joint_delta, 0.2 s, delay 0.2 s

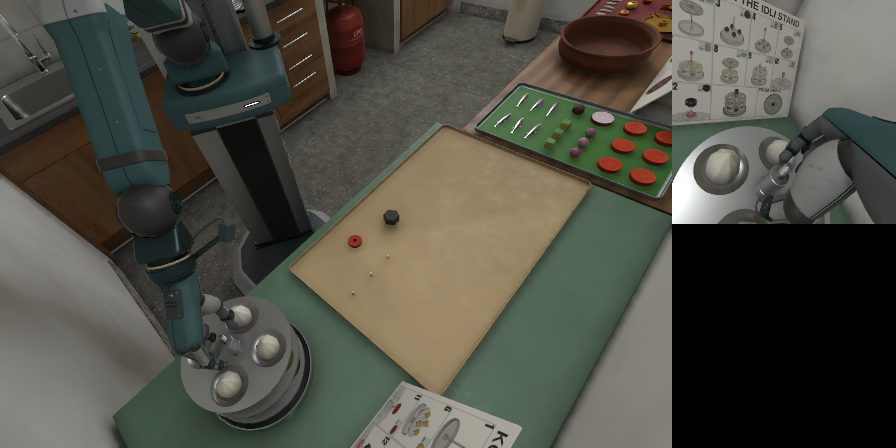R joints 2 41 97 4 20, 701 -1 187, 6 20 -98, 95 -31 -1, 27, tips 15 18 124, 15 76 125, 6 43 73. Torso joints 731. Camera 931 201 705, -61 3 -79, 23 96 -14

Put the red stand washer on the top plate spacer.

R492451509539498501t500500500i500500500m500500501
